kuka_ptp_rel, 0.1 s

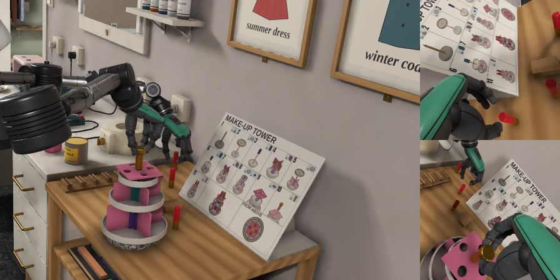R joints 136 55 -108 117 -90 58 -145, 515 -108 990, 1 1 -100, 86 51 1, 19, tips 15 30 124, 24 64 125, 6 64 125, -10 43 56, -22 42 51. L joints 96 31 -83 52 103 -57 -33, 714 171 845, 0 0 -100, -67 74 0, 29, tips 15 -25 125, 24 -69 125, 6 -69 125, -10 -40 66, -22 -39 60. Torso joints 169. Base. Camera 170 -1254 1432, 40 86 -32, 92 -38 11

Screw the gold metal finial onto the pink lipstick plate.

R: PTP_REL {A1 1.00, A2 -1.50, A3 -0.57, A4 1.00, A5 -3.50, A6 3.08, A7 9.73}
R: GRIP(4.3)
R: SET_thumb({thumb_x -0.3, thumb_y -1.7, thumb_z 1.3})
R: SET_middle({middle_x 0.5, middle_y 1.8, middle_z 1.2})
L: GRIP(29.5)
